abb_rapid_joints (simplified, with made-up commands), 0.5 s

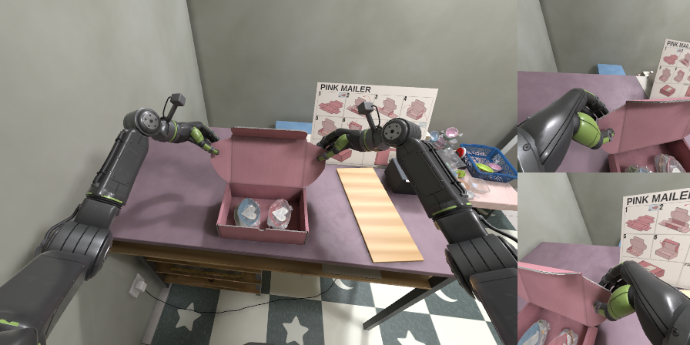R joints 51 29 -32 68 71 -62 31, 635 -151 972, -9 70 -70, 99 -2 -14, 28, tips 15 26 125, 21 68 126, 4 68 125, -13 69 122, -27 71 109. L joints 48 23 -20 69 60 -69 31, 640 170 977, -6 -70 -71, -99 -6 14, 28, tips 15 -25 124, 21 -68 125, 4 -68 125, -13 -69 122, -27 -71 109. Torso joints 455. Base. Head 3 46. Camera 96 13 1430, 70 3 -72, 5 -100 1
T_ROB_R: MoveAbsJ [50.6,28.9,-31.7,67.9,70.7,-62.5,31.1], v10, fine, tool0;
T_ROB_R: g_MoveTo 27.7;
T_ROB_R: Set_thumb [14.5,25.7,124.5];
T_ROB_R: Set_index [21.1,68.4,125.6];
T_ROB_R: Set_middle [4.1,68.3,125.1];
T_ROB_R: Set_ring [-12.8,69.2,121.9];
T_ROB_R: Set_little [-27.2,71.2,108.9];
T_ROB_L: MoveAbsJ [48.0,23.4,-20.1,68.9,59.8,-68.9,31.0], v10, fine, tool0;
T_ROB_L: g_MoveTo 27.7;
T_ROB_L: Set_thumb [15.0,-25.3,124.1];
T_ROB_L: Set_index [21.0,-67.9,125.3];
T_ROB_L: Set_middle [4.0,-68.2,125.3];
T_ROB_L: Set_ring [-12.7,-69.1,121.6];
T_ROB_L: Set_little [-27.5,-71.3,109.3];
Set_torso [454.8];
Set_base [0.0,0.0,0.0];
Set_head [2.9,45.8];

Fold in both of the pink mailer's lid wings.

T_ROB_R: MoveAbsJ [50.4,28.7,-31.9,68.2,70.4,-62.2,31.5], v10, fine, tool0;
T_ROB_R: g_MoveTo 7.4;
T_ROB_R: Set_thumb [14.7,36.2,124.6];
T_ROB_R: Set_index [21.1,56.6,125.7];
T_ROB_R: Set_middle [4.1,58.5,125.1];
T_ROB_R: Set_ring [-12.8,57.4,121.9];
T_ROB_R: Set_little [-27.2,62.4,108.9];
T_ROB_L: MoveAbsJ [47.8,23.1,-20.3,68.9,59.5,-68.6,31.1], v10, fine, tool0;
T_ROB_L: g_MoveTo 11.7;
T_ROB_L: Set_thumb [15.1,-32.1,124.1];
T_ROB_L: Set_index [21.0,-58.2,125.3];
T_ROB_L: Set_middle [4.1,-58.3,125.4];
T_ROB_L: Set_ring [-12.7,-59.2,121.6];
T_ROB_L: Set_little [-27.5,-61.5,109.3];
Set_base [0.1,0.0,0.0];
